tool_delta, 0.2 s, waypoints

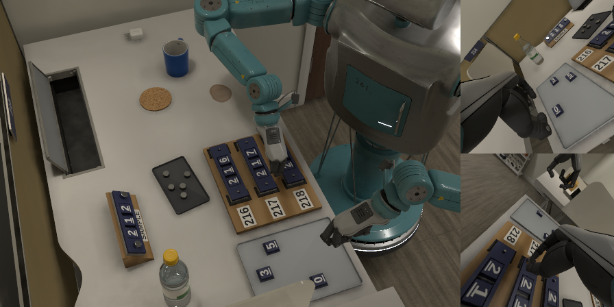R 119 1148 846, 0 100 -1, 18 -1 -98, 4, tips 15 33 125, 16 60 125, 7 44 64. L 256 1069 592, 0 100 0, 95 0 33, 22, tips 16 -21 107, 16 -73 108, 7 -44 74. Base. Camera 1228, 0 79 62, 100 0 0

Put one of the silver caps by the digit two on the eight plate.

R546500509501500486496t502515496i502486495m500501498 L500500500500500500500t500500500i500501500m500500499 B500500500
